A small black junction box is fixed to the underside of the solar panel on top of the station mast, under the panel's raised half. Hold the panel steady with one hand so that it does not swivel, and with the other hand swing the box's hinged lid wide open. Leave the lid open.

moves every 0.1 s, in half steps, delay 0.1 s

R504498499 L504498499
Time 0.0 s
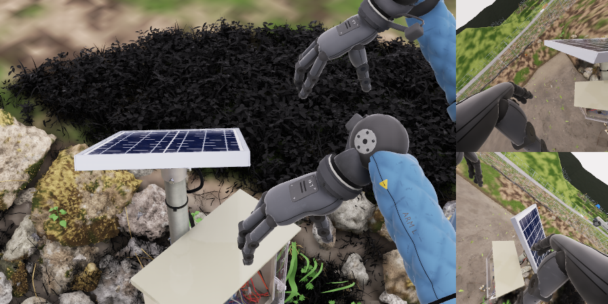C541 R546669484500600500400500495096t517487622i529606624m506607625r482607621e599658549 L519677401500600500600500505096t517513622i529394624m506393625r482393621e575663339

Rm500498500
Rm500481499r501490501
Rm500456486r504458495
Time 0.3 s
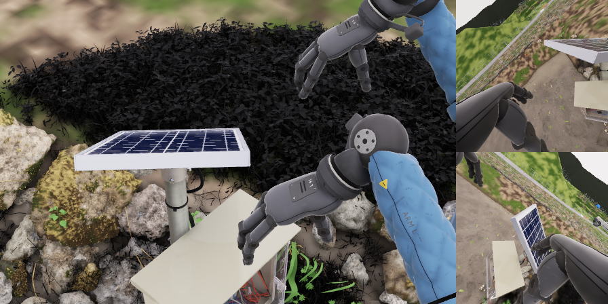C541 R546669484500600500400500495096t517487622i529606624m506605625r482606621e599658549 L519677401500600500600500505096t517513622i529394624m506393625r482393621e575663339

Ri500499500m500446464r505437468
Rm500460458r503450449
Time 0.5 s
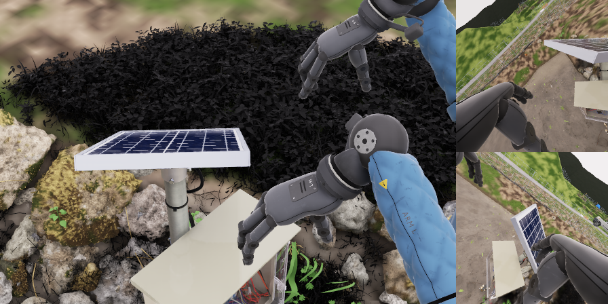C541 R546669485500600500400500495085t517487622i529606624m506572616r485576620e599658549 L519677401500600500600500506096t517513622i529394624m506393625r482393621e575663339

Rm500483470r501479455
hold
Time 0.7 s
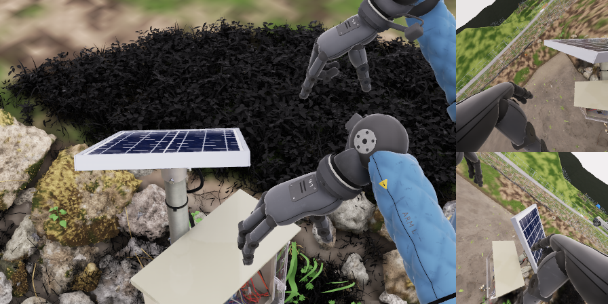C541 R546669484500600500400500495071t517487622i529605624m506546585r487540580e599658549 L519677401500600500600500506096t517513622i529394624m506393625r482393621e575663339

Rm500499494r500500493
Ri500499501m500500496r500500498 Lr500501500
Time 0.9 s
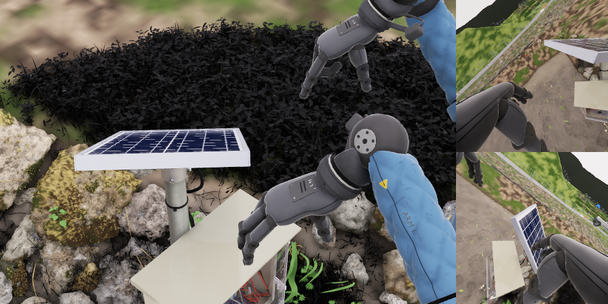C541 R546669485500600500400500495071t517487622i529605624m506544579r487540568e599658549 L519677401500600500600500506096t517513622i529394624m506393625r482393621e575663339

R502504493496500500500t500506502i499489502 L504496500501502502500t500495502i499506501m500506500r501506500
R497514486487500499500t500511502i498484502 L507496508500504506500t500489502i499511501m500512500r501512500
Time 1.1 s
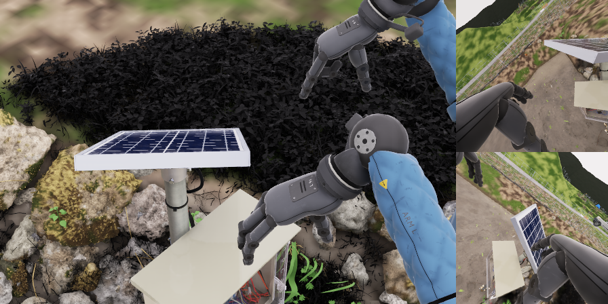C541 R546669484500600499400500495070t517487622i529604624m506544576r487540567e599658549 L519677401500600500600500505096t517512622i529394624m506393625r482394621e575663339

R492530479475500496500t500512501i499487500 L507498514500506511500i499507501m500512500r501512500
R490542474468500495500t500512500i499491499 L508498521499508513500t500494500i500505500m500505500r500505500
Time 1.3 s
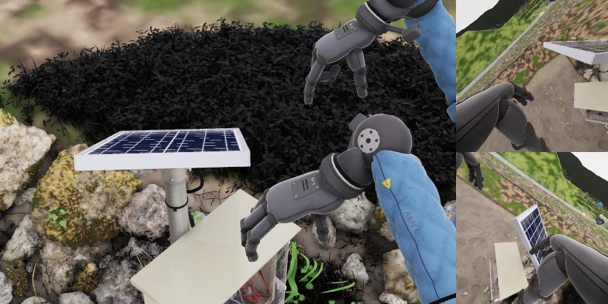C541 R546672482501600493400501495056t517495624i528592626m506544575r487540567e598660550 L519677402497600500600503504086t517505624i528403625m506402625r483402621e575663339

R488548473464502494500t500510500i499490500 L508498522499510513500t500497500i500504500m500504500r500503500
R487550471463504492500t500511500i499488500 L508498522499510515500t500501500i500499500m500501500
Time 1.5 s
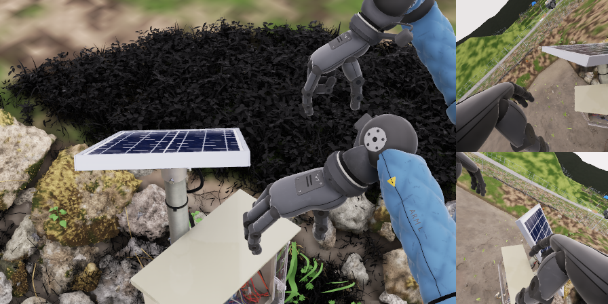C541 R544677479503598480400502495046t517503624i527586625m506544575r487540567e597664553 L519677405492600499600508500080t517501624i528405625m506405625r483406621e575663339

R489554470463504492500t500512500i499488500 L508500522499510515500t500493501i500503501m500504500
R489554470463504492500t500510500i499489500 L508502521499508515500t500498500i500502500m500501500
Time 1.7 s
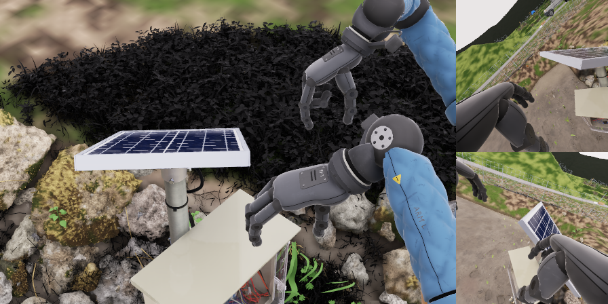C541 R542683476506594467400505496035t517509624i526578625m506544575r487540567e597669555 L519677408486599499599514496079t517501624i528405625m506407625r483407621e575664339

R489552470464504490500t500509500i500495500e501542521 L508502521499510515500t500496500i500503500m500501500
R489552470464506490500t500507500i500496500e503538518 L508502521499510513500t500488500i500507500m500504500
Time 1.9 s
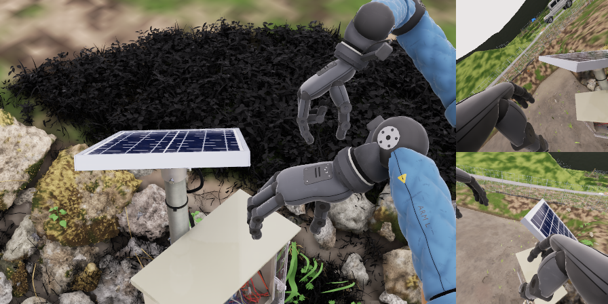C541 R541690471510587451400509496024t517517624i526571625m506544575r487540567e597676559 L520677411479598499598521492073t517498624i528408625m506408625r483407621e575664338

R489552470465506492500t500497500i500497500e502540516 L508500521499510513500t500501499i500500499m500499500
R487552471465506492500t500507498i499488497m500500498r500500498e499542513 L506500521499510515500
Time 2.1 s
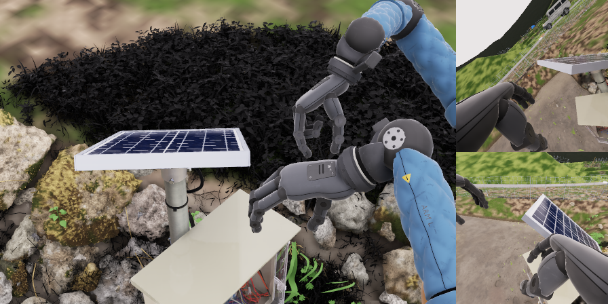C541 R539696467511579440401512497021t517519624i526569625m506544575r487540567e597680561 L520677413474597500596525488065t517492624i527412625m506410625r483407621e575664339

R488548473464508490500t500503500i500499500m500500499r500500499e500540513 L508502521499510515500i500496500
R490546472462508491500t500505500e502536510 L508500521499510515500
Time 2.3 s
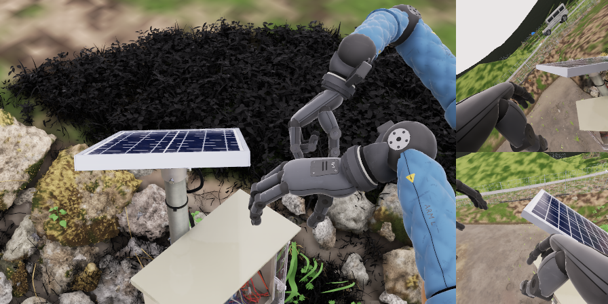C541 R538700465513572432401515498016t517521623i525563624m506544574r487540566e597683562 L520677415470595500594530485072t517497623i528409624m506408625r483407621e575665339

R488544473463508492500t500506499i500498499 L508498521499510515500
R486540473465508492500t500501500i500502500m500500501r500500501 L508498522499510515500
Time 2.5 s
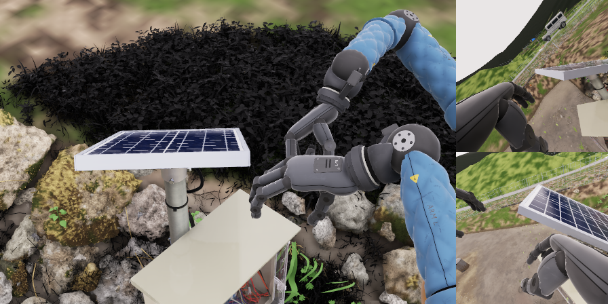C541 R536705462513562422402518498016t517523623i525567625m506544574r487540566e597687563 L520678418465594501592535482074t517498623i528408625m506407625r483407621e574665339

R485538476465508492500 L510498522499508515500
R481536477464508494500 L510496522499508515500
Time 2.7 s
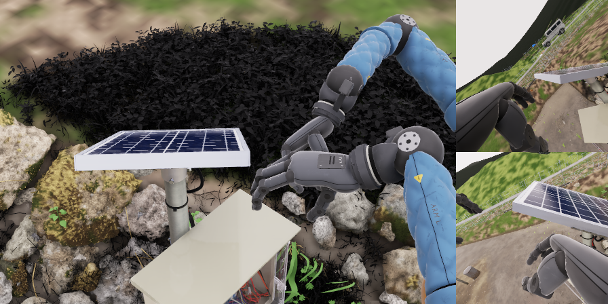C541 R534709459512550414402522499013t517525623i525566624m506544575r487540567e597690564 L521678421459591502589540478075t517499623i528408625m506407625r483407621e574665339

R477532479464510494500 L511496524497510514500
R476528481464510494500 L509496524497510514500e498496507
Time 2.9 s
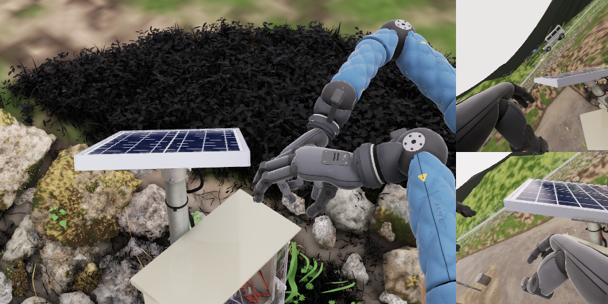C541 R532712457511538408403524498015t517524623i525568625m506544575r487540567e596694564 L521677423454589502586545475075t517499623i528408625m506407625r483407621e574665340

R475526484464510494500 L509494524499510515500
R474524486464510494500 L511492524499510515500
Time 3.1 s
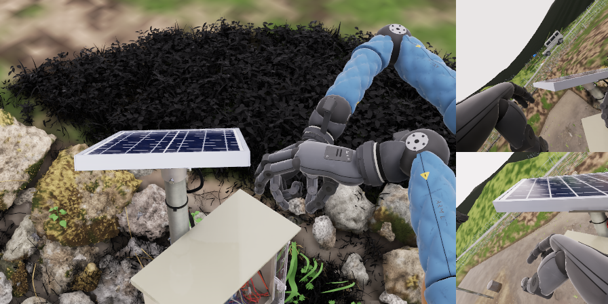C541 R528715455508524403403526499016t517524623i525568625m506544575r487540567e595697564 L521677427450586503582549471075t517499623i528408625m506407625r483407621e573665341

R474520488469510497500 L510496522499510513500
R476516492473508497500 L508496516500508511500
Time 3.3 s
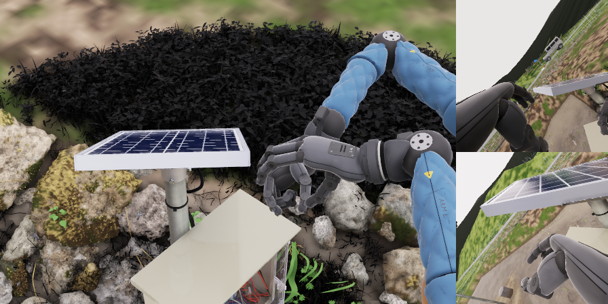C541 R524718453504509401404528498016t517524623i525568625m506544575r487540567e592704563 L522676430444583505577554467075t517499623i528408625m506407625r483407621e573665342

R477514496476508498500 L509496514500506511500
R477512496474508499500 L510496515500506511500
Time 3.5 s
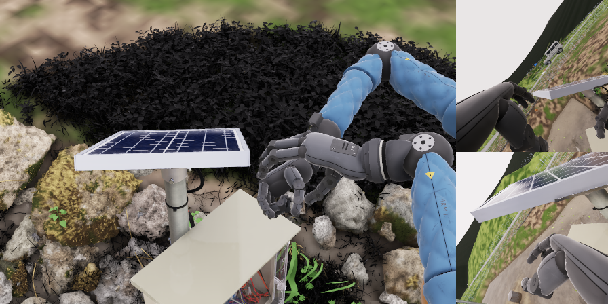C541 R521719453502500400404529498016t517524623i525568625m506544575r487540567e591711562 L523676432441581506574557465075t517499623i528408625m506407625r483407621e573665342

R475512496474508499500 L508496516500506511500
R473514497474508499500 L508496516500508511500
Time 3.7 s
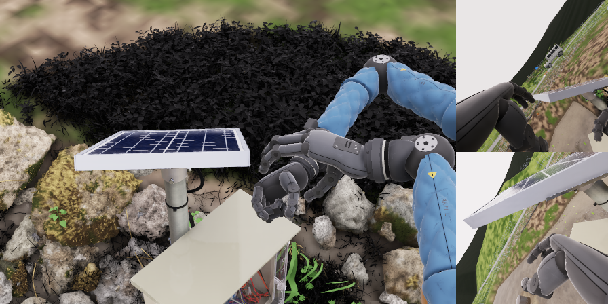C541 R519720452500492400404529498016t517524623i525568625m506544575r487540567e591716561 L523676434439579507572559464075t517499623i528408625m506407625r483407621e573665343

R466514500470510499500 L509496518498508511500
R460516500465510498500 L510496520499510513500
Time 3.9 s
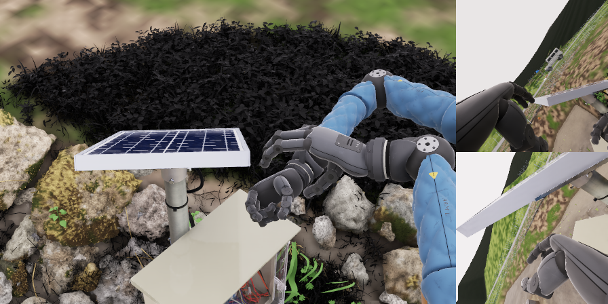C541 R516721452497482402404529498016t517524623i525568625m506544575r487540567e590725559 L523676436436576509568562461075t517499623i528408625m506407625r483407621e572665343

R458516503464510501500 L508496522499510515500
R457514505462512501500 L508498521499510515500e496502508
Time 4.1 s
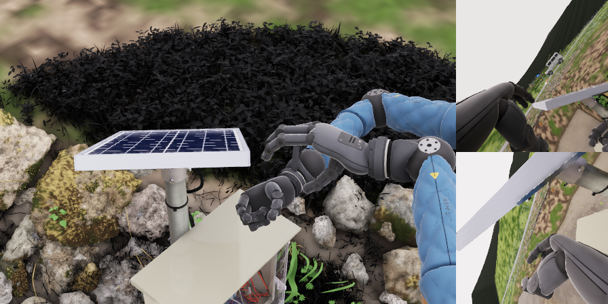C541 R511723453493469405405530497016t517524623i525568625m506544575r487540567e590736555 L524675439432573510564565458075t517499623i528408625m506407625r483407621e572666344

R455512506462512501500 L508500521499510515500
R455510506464510501500e495570436 L509500518499510515500
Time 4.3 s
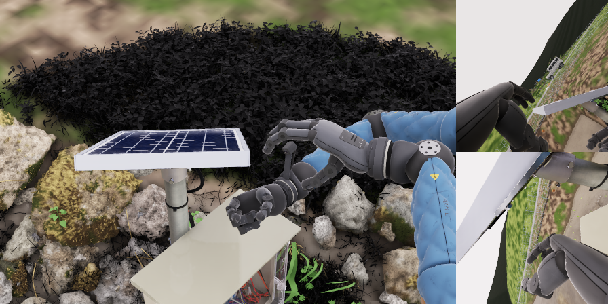C541 R505724454490456411404529497016t517524623i525568625m506544575r487540567e591748548 L524675441429569512558568456075t517499623i528408625m506407625r483407621e571666345

R458506507465510503500e488552438 L507502519499510515500
R456504508463510503500e485542437 L504502518499510515500
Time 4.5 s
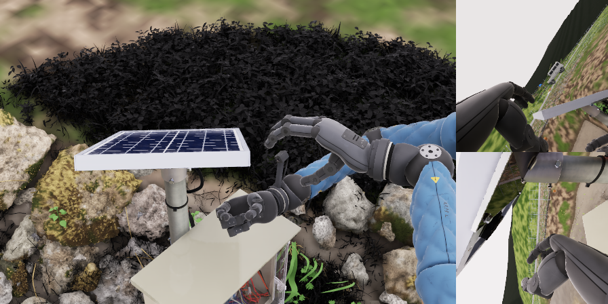C541 R500725455487445418404528496016t517524623i525568625m506544575r487540567e591755541 L524675444425565515553571453075t517499623i528408625m506407625r483407621e571667346

R456500508463508503500e481534437 L503504518499510515500
R456498508463506503500 L502504516499510515500
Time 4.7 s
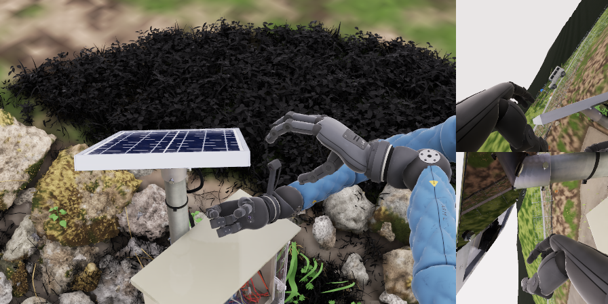C541 R495725457485433427404526496016t517524623i525568625m506544575r487540567e590760535 L524676446422561517547574451075t517499623i528408625m506407625r483407621e570668347

R457494510463506503500 L503508514499510513500
R459490511463506503500 L503508514499510513500
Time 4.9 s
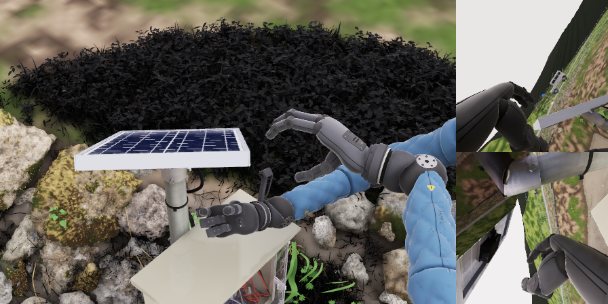C541 R489725458484424437403525494016t517524623i525568625m506544575r487540567e587763529 L524676448420556520541576449075t517499623i528408625m506407625r483407621e569669347

R461488510463506503500 L501510515499510515500
R463486510463504503500 L499512513499510515500
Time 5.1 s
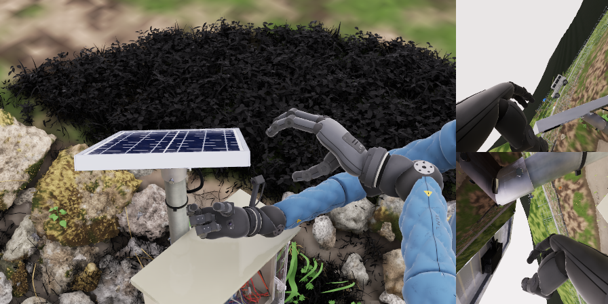C541 R485724460484415449403522493016t517524623i525568625m506544575r487540567e585764522 L524678450418552523535577447075t517499623i528408625m506407625r483407621e568671347

R465484509463502503500 L496512512499510515500
R467482510463502503500 L493514511499510515500
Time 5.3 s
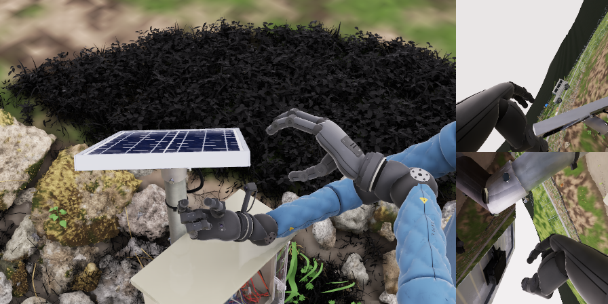C541 R480722462485409462402520491016t517524623i525568625m506544575r487540567e581764516 L523679452416548526528579446075t517499623i528408625m506407625r483407621e567674347

R471480509463502503500 L493516509499510515500e490526497
R473478508463502503500 L492518507499510515500e492526495
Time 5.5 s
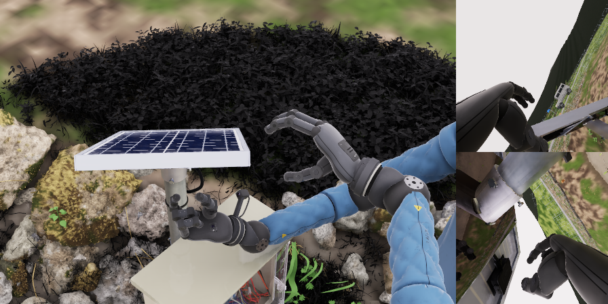C541 R476720464486403479402517488016t517524623i525568625m506544575r487540567e576763507 L522681454414542529520580444075t517499623i528408625m506407625r483407621e565678347

R479478506463500505500e466476449 L490516508499510515500
R484478502464500507500e467474451 L488518507499510515500
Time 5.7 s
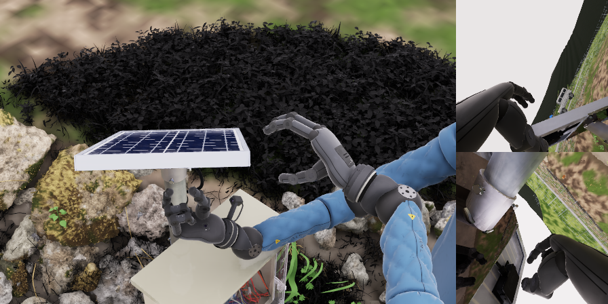C541 R473718465488401492402513486016t517524623i525568625m506544575r487540567e573761501 L520683455413537532513581443075t517499623i528408625m506407625r483407621e564681346

R492478501466500506500 L486516507500508513500
R497480499472498504500 L485514506500506511500
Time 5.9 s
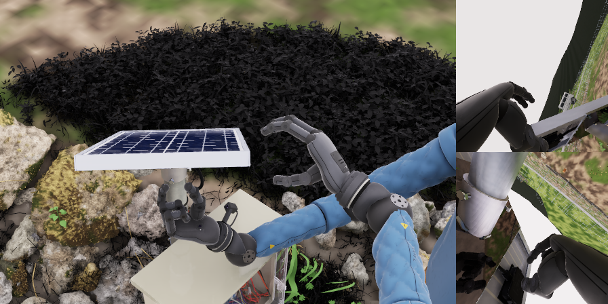C541 R471716466490401502402510485016t517524623i525568625m506544575r487540567e571759498 L519685456412533535508581443075t517499623i528408625m506407625r483407621e564683346

R502484499478498504500 L489510506499506509500
R506488498484500504500 L493506505500506506500
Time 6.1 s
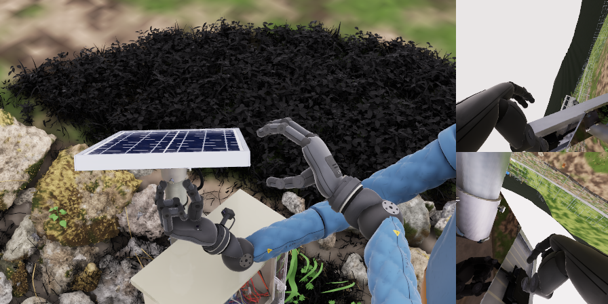C541 R471715466491401512402507484016t517524623i525568625m506544575r487540567e570758494 L517686456412530537504581442075t517499623i528408625m506407625r483407621e563686346

R506492498491502503500 L497502503
hold
